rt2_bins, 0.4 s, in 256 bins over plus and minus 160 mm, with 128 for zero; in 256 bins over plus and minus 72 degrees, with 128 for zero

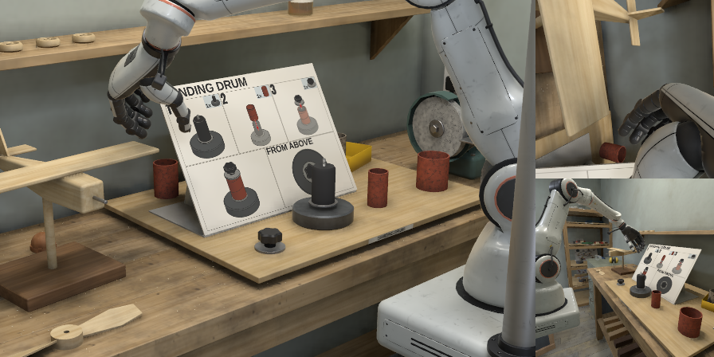R 674 238 242, 16 -58 -80, 88 46 -16, 66, tips 21 23 177, 30 110 178, 5 110 178, -18 111 173, -39 114 155. Base. Camera -655 1157 660, 71 -63 -31, -66 -75 0

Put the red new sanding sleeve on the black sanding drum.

0 142 137 103 141 131 125 130 128 128 128 128 128 128 128 128 128 128 128 128 128 128 128 128 128 128
